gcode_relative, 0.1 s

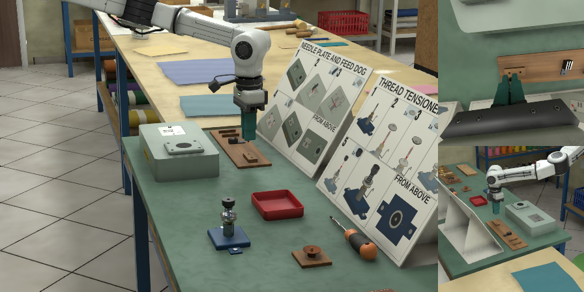R 908 -115 79, 0 0 -100, -9 100 0, 8. Camera 412 -1817 638, 23 92 -32, 97 -24 -1

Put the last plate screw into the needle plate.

G91 G1 X-16.8 Y11.6 Z7.1 A0.1 B-0.1 C10.3 S0.0
